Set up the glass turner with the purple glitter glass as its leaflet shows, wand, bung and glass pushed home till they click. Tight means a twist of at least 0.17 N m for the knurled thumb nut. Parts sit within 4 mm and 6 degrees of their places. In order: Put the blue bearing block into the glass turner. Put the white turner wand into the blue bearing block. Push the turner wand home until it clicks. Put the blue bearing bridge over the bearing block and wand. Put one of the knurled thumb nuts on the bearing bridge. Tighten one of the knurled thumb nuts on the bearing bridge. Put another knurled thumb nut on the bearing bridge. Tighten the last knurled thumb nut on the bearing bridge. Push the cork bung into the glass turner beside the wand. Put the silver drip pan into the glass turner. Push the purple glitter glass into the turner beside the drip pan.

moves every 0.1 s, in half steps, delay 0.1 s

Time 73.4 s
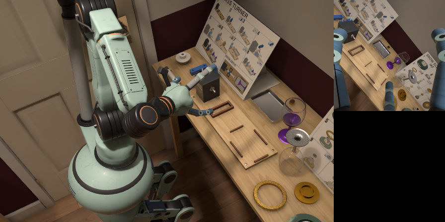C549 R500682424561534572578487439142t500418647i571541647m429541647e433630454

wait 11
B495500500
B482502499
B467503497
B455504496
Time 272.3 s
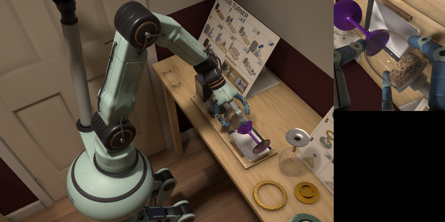C549 R535752445543579456480556580078t500452646i544518647m457518647e461636443

R501496498
Ri461483485m540483484
hold
hold
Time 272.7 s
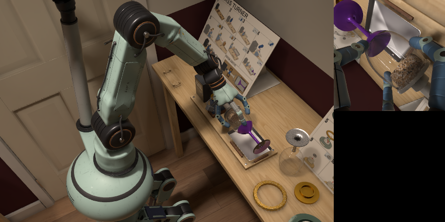C549 R535751444543579456480556580078t500454646i544520647m457520647e461636442

R500500500
R502500496500500500500
R503500497
R502500501t500527493i459481485m539479484
R499500506
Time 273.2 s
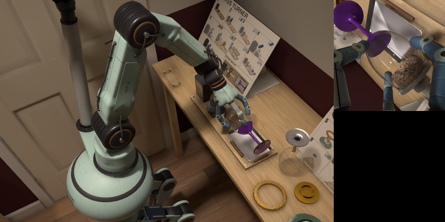C549 R536751444543579456480556581078t500455646i544520647m458521647e461636442

R495500511
R494500513
R493500515
R492500518t500529492i460483485m539481484
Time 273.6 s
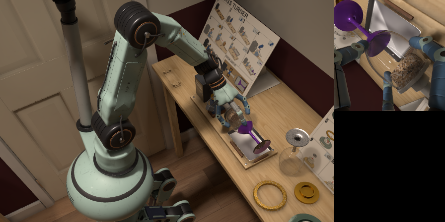C549 R535752445543579455480556580078t500453646i544518647m457519647e462636443

R491498520
R493498519t500532491m539485485
hold
hold
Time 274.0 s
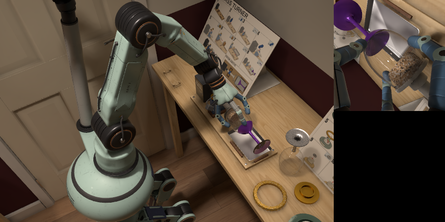C549 R535752445543578455480557580078t500451646i544516647m457517647e462636443

R497496507
R501498498
R501498498
R499498502m539483484
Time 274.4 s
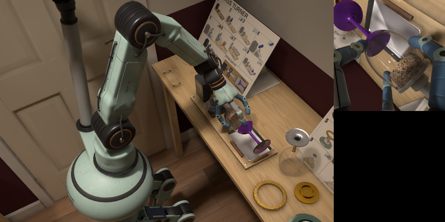C549 R535752444543579456480556580078t500454646i544519647m457519647e461636443

hold
hold
R500500500
R502502496
Rt500528492i460482485m540481484
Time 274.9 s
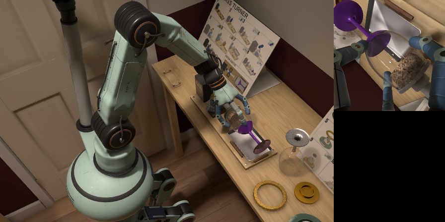C549 R535752444543579456480556580078t500455646i544520647m457520647e461636443

R500502500
R497500505
R496500509
R494500513
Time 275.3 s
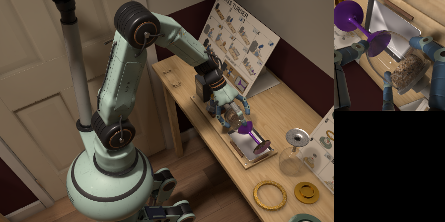C549 R535752444543579456480556581078t500454646i544519647m457520647e461636443

R492500516
R491500520
R491500520
R491498520t500532492i461486486m539485485
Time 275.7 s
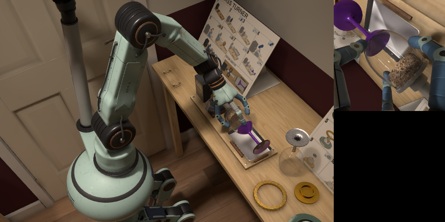C549 R535752445543578455480556580078t500451646i543516647m457516647e462636443

hold
hold
R497496505
R502498496
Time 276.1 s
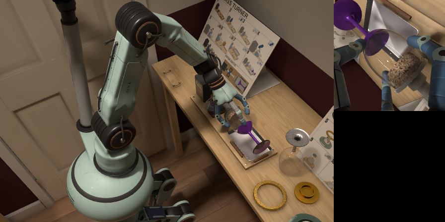C549 R535752445543578455480556580078t500451646i543517647m457517647e462636443

R501498498
Ri461483485m540483485
hold
hold
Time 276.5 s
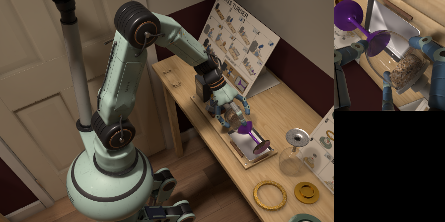C549 R535752444543579456480556580078t500454646i544519647m457519647e461636443

R500500500
R501500498
R502498496
R502500496
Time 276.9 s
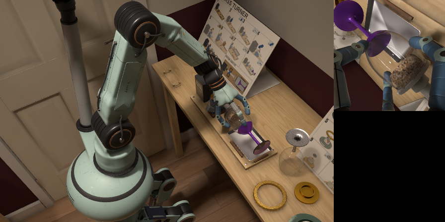C549 R535752444543579456480556581078t500454646i544519647m458520647e461636443

Rt500528492i459482485m539480484
hold
hold
R503498495
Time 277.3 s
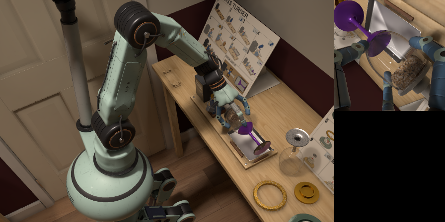C549 R535752444543579456480556581078t500454646i544520647m457520647e461636442

R502496490
hold
R501498498
hold
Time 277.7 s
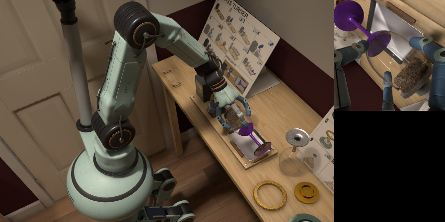C549 R536752442543579456480556581078t500455646i543520647m457520647e461636442

hold
R500496496
R500494491
hold
hold
